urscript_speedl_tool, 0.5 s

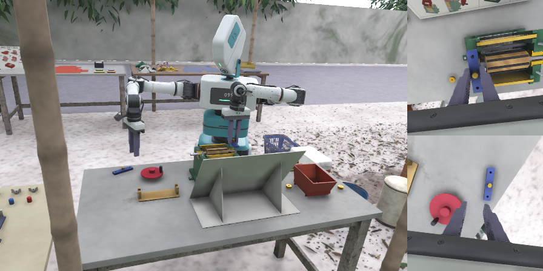R -306 634 1307, -2 100 -1, -61 -1 79, 38. L 175 557 1326, 0 100 0, -96 0 -29, 21. Base. Camera 748, 2 37 93, 100 -5 0

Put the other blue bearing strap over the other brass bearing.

speedl(in_tool([0.086, 0.067, 0.086, 0.01, -0.05, -0.10]), a=5) # right
rq_move(179) # right
speedl(in_tool([0.000, 0.000, 0.000, 0.00, 0.00, 0.00]), a=5) # left
rq_move(255) # left
set_base([0.000, 0.000, 0.000])
